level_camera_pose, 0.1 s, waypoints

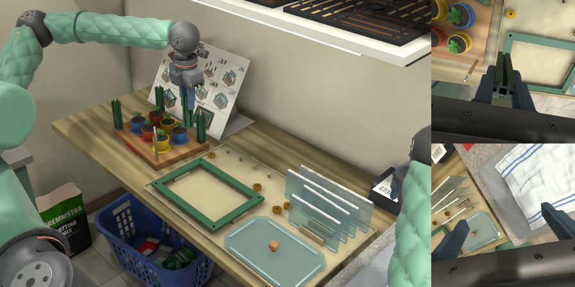R 379 611 674, 15 94 31, 39 23 -89, 110. L -86 680 1257, 1 100 0, 64 0 -77, 24. Base. Camera 920, 0 55 84, 100 0 0
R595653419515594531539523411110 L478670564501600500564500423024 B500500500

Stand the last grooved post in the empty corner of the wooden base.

L455667566500600500567500426001
